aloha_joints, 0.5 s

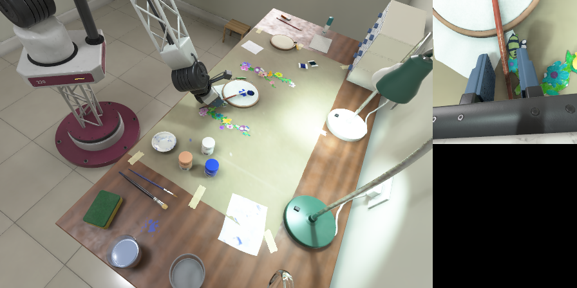R joints -48 21 25 103 -101 -30 54, 502 676 28, -13 59 -79, 98 22 0, 30. Camera 1125 459 701, -51 21 -83, 23 97 9
[-0.840, 0.373, 0.445, 1.798, -1.755, -0.527, 0.947, 0.32]

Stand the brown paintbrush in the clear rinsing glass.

[-0.840, 0.373, 0.445, 1.799, -1.756, -0.527, 0.947, 0.00]
